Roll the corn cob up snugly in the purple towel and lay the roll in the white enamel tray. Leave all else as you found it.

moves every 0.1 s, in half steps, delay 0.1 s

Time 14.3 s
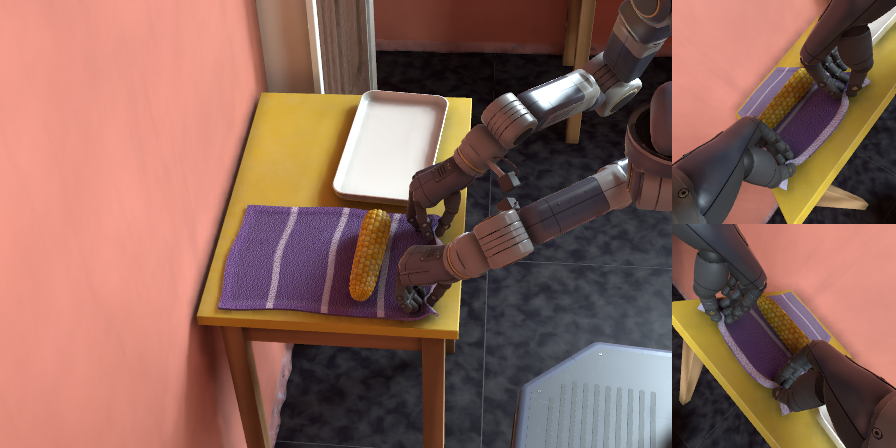C544 R525811565491600498402491481003t515534625i521552626m504552626r487548622l473551610e607785626 L519811530492600504587509452002t515465625i521448626m504449626r487451622l472447609e611765549

Rt501515496i499493498m501496498 L499506498t500495499i500504499m500503499
R502500499t502526490i498487495m501493496 L505498496t501485495i499508497m500505497
R508490500t503534485i498483492m501491495 L515488495t502474490i498513495m501507496
R522486496 L533484492t504466485i498517492m501510495
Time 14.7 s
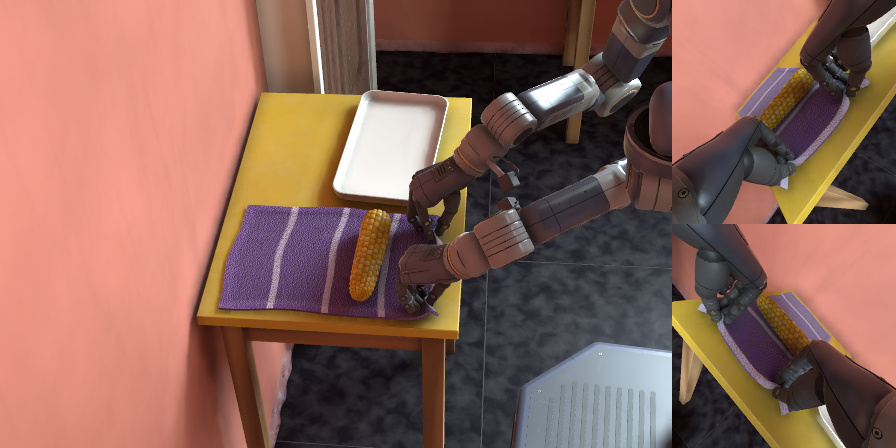C544 R525811565492600498402492481002t515535625i520550626m504552626r487547622l473549610e606785626 L519811530492600504587509451000t515465625i521450626m504450626r488453622l472451609e611765549

R538486493 L549488489e531468514
R546490493 L557494489e528448529
R548496494 L560496490e522436533
R548500492 L560498490e514430533
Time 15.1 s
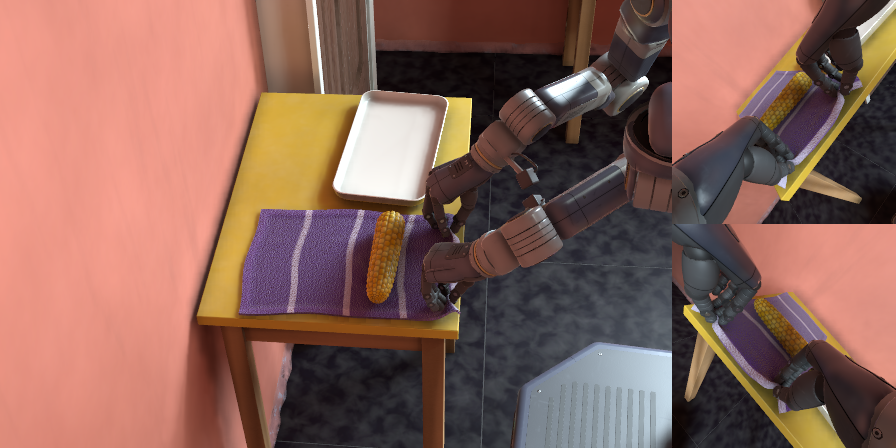C544 R533808564491600498402491481001t515536625i521551626m504553626r487547622l473549610e610786627 L530809528492600504587509452000t515463625i520448626m503451626r488453622l472451609e617758552

R550500491 L557500489e509432531
R550498491 L553500490499500498500e505442524
R550498491 L545496491e501452518
R543498491 L520484496e483460520
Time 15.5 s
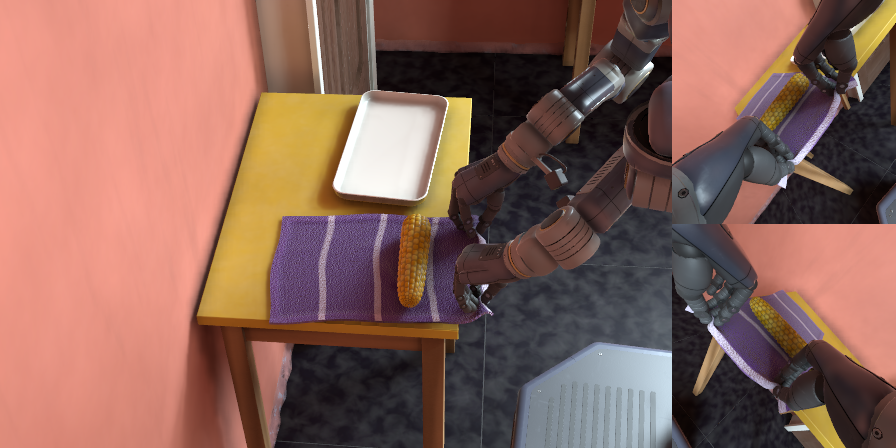C544 R543808563491600498402491481001t515536625i521551626m504553626r487547622l473549610e613783632 L542808526492600504587509452000t515463625i520448626m503451626r488454622l472451609e620744558

R536496493 L494470500e470470519
R514486498 L474460504
R492472500 L464456505
R475460501 L463460503
